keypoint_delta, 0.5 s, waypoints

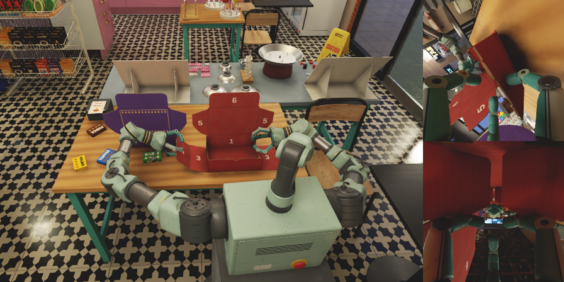R 199 878 963, -96 27 -7, -6 -47 -88, 34, tips 0 -25 133, 22 13 133, -22 13 133. L -123 890 932, 90 42 6, -42 91 -3, 46, tips 0 32 133, 27 -16 133, -27 -15 133. Base. Camera 985, 1 67 74, 100 -1 0

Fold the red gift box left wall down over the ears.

R500510501500501503499495496t500496502i503499501m500500500 L530474508541430501500427499t500500501i500500500m500500501 B500500500
